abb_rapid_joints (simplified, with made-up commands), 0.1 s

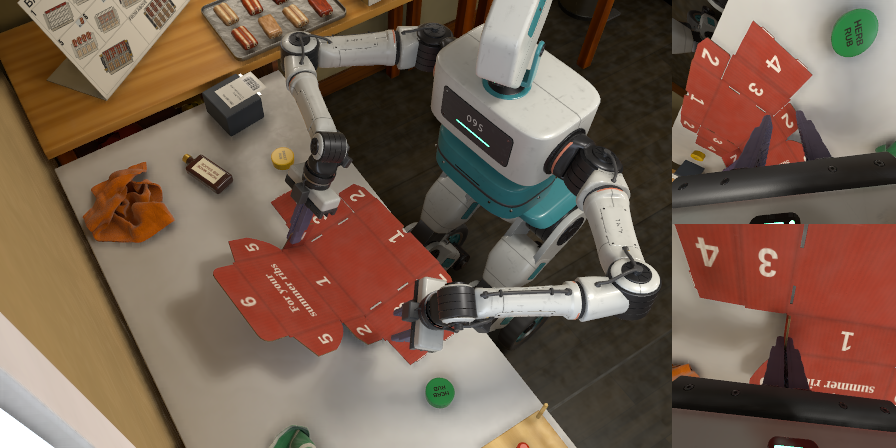R joints 95 34 -89 103 -109 85 -109, 551 -130 63, 43 -1 -90, 3 100 0, 2. L joints 111 50 -104 87 120 -75 -9, 526 201 106, 8 -41 -91, 69 68 -25, 40. Torso joints 227. Base. Camera 959 613 1388, -32 -45 -84, -78 62 -3
T_ROB_R: MoveAbsJ [95.5,34.4,-88.7,103.4,-108.5,84.7,-108.9], v10, fine, tool0;
T_ROB_R: g_MoveTo 1.9;
T_ROB_L: MoveAbsJ [110.7,50.1,-104.2,87.3,120.4,-74.7,-9.2], v10, fine, tool0;
T_ROB_L: g_MoveTo 40.0;
Set_torso [227.4];
Set_base [0.0,0.0,0.0];

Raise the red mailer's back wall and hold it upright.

T_ROB_R: MoveAbsJ [95.0,37.7,-90.9,114.9,-119.9,83.6,-99.4], v500, fine, tool0;
T_ROB_R: g_MoveTo 0.0;
T_ROB_L: MoveAbsJ [107.1,50.6,-100.8,82.4,124.2,-76.5,-22.4], v200, fine, tool0;
